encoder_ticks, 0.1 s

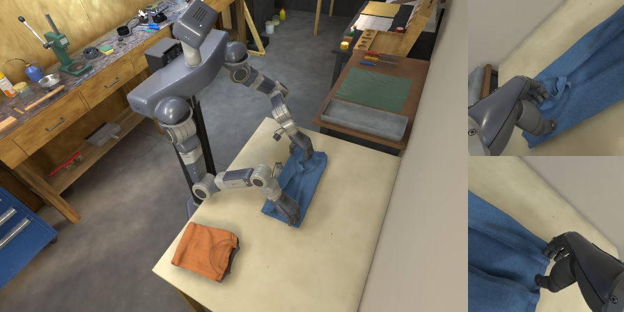R joints 16 21 -23 101 4 -87 9, 512 -178 832, -7 0 -100, 100 0 -7, 42, tips 15 18 124, 21 75 125, 4 76 126, -13 76 122, -27 77 109. L joints 49 45 -90 114 20 -88 55, 440 119 842, -7 0 -100, -100 0 7, 43, tips 15 -18 124, 21 -76 125, 4 -75 125, -13 -76 122, -28 -78 109. Torso joints 548. Base. Camera 715 -729 1859, -41 53 -75, 85 51 -10
2232,2284,1783,3195,2091,1061,2152,42,15,18,124,21,75,125,4,76,126,-13,76,122,-27,77,109,2609,2562,1020,3351,2273,1046,2677,43,15,-18,124,21,-76,125,4,-75,125,-13,-76,122,-28,-78,109,548,0,0,2048

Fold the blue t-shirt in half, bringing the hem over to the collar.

2229,2292,1785,3200,2098,1012,2154,43,15,18,124,21,76,125,4,75,125,-13,76,122,-27,78,109,2603,2562,1035,3358,2308,1011,2672,42,15,-18,124,21,-76,125,4,-76,125,-13,-75,122,-27,-78,109,548,0,0,2048
